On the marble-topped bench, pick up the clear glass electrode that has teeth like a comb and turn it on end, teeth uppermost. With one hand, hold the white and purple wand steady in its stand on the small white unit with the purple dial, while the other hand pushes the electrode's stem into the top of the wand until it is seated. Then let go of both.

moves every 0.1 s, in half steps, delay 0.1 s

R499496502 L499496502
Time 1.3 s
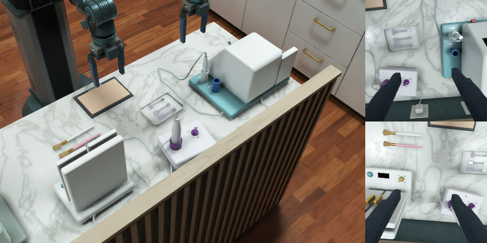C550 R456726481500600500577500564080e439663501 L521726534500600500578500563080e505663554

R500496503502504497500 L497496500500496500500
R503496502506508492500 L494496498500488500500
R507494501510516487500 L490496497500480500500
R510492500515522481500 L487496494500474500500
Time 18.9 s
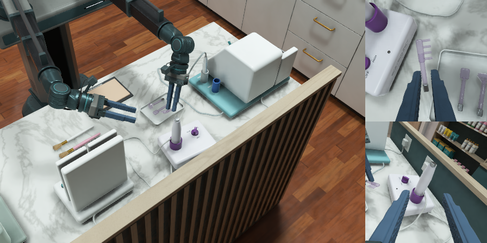C550 R475760474595531495504472404052e402741500 L503793509484583447416516552015e497741563

R499496502527508498500 L507442465466486514500
R499496502527508498500 L507440465466486514500
R499496502522508497500 L509436463466486514500
R502496501517506498500 L507432462466486514500
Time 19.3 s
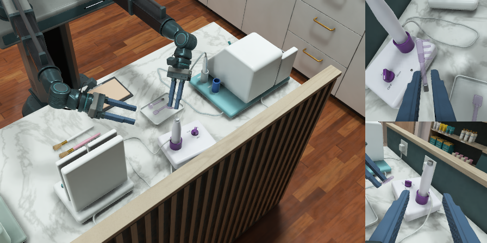C550 R474760474595531496498492400052e402740500 L505782501483566427409518538015e499740567

R520496501 L507430459466486514500
R540496498 L508428458464488513500
R564496497 L506424457464488513500
R582496496 L505422455465486515500
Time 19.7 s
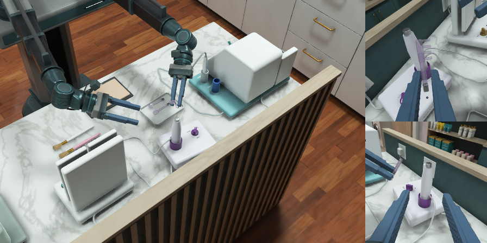C550 R479760474595531495495500400052e406740499 L507768492485544411404516524015e500740568

R593496495 L506422454465486515500
R593496495 L504420452464486513500
R592496496 L503420451464486513500
R588496495 L500422452466486514500
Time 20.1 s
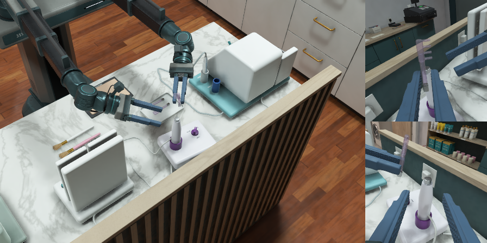C550 R498760473595531495495500400052e424740496 L508753481491519402401510511015e498740563

R571496495 L501436460473490512500
R550496498 L498452470478492508500
R524494501 L498470483
R508494503 L498486496
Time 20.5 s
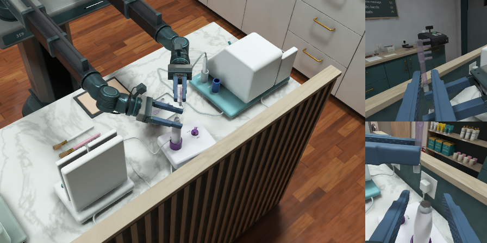C550 R514760472595530495495500400052e438741494 L509740472498499400400503502015e495741556

R499494502
hold
hold
hold
hold
